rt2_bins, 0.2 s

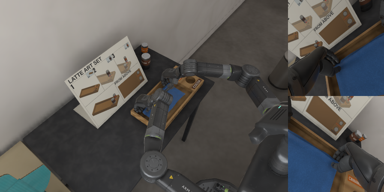R 656 -259 37, 0 -1 -100, 100 0 0, 13, tips 16 33 124, 21 61 125, 4 61 125, -12 61 122, -29 63 110. L 655 -50 35, 0 0 -100, -100 0 0, 13, tips 16 -33 124, 21 -61 125, 4 -61 125, -12 -60 123, -29 -64 110. Base. Camera 279 456 959, 37 -49 -79, -79 -62 1

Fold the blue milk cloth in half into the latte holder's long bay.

0 128 128 128 128 128 128 203 128 128 128 128 128 128 128 127 128 128 129 127 128 128 127 128 128 128 128 128 128 200 128 130 128 128 128 128 128 128 128 128 125 128 128 128 128 128 128 128
